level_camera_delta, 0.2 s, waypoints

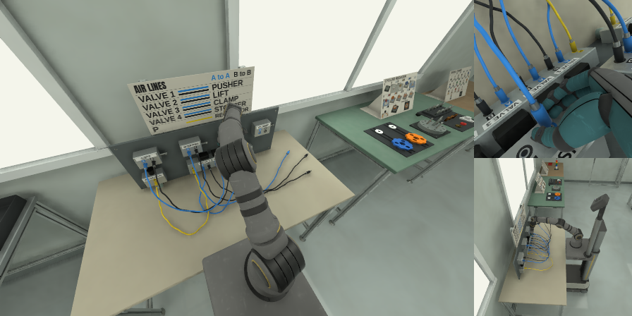R -49 538 627, 24 82 52, -81 47 -36, 22, tips 13 22 105, 20 57 105, 5 56 105. Base. Camera 758, 0 72 69, 100 0 0

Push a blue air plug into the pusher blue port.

R500500499500500500500t500500500i500500500m500500500 B500500500
